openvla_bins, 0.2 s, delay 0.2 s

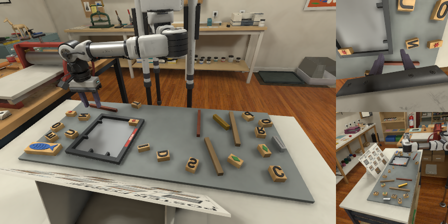R -328 -33 689, 4 81 59, -99 -4 12, 45. Base. Camera 469, -4 -81 -59

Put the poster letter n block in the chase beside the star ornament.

113 136 138 129 127 126 105 128 128 128
